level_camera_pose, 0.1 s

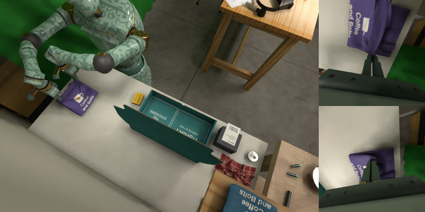R -563 965 456, 8 100 -5, -88 10 47, 2. L -491 963 591, 10 99 -5, -88 11 47, 6. Base. Camera 1864, 2 92 39, 100 -2 0
R359741364508600495412510547002 L377741398510599495412511547006 B500500500

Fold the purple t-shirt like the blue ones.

R357744366512599494413513547000 L374744399513599494413514546007
